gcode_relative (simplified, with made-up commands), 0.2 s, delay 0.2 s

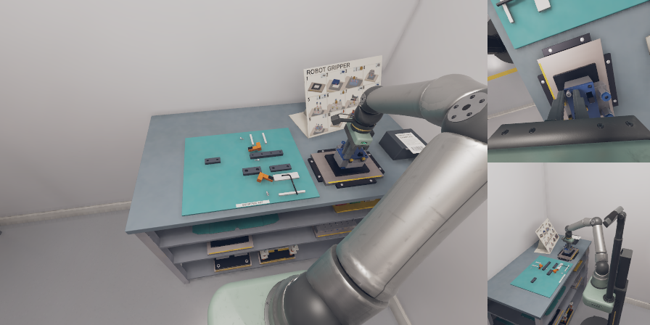R 475 -317 108, 0 0 -100, 98 -22 0, 15. Base. Head -9 49. Camera 10 138 660, 65 -10 -75, -15 -99 0

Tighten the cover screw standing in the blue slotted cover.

G91 G1 X0.0 Y0.0 Z-2.1 A0.4 B-0.1 C19.6 S14.9
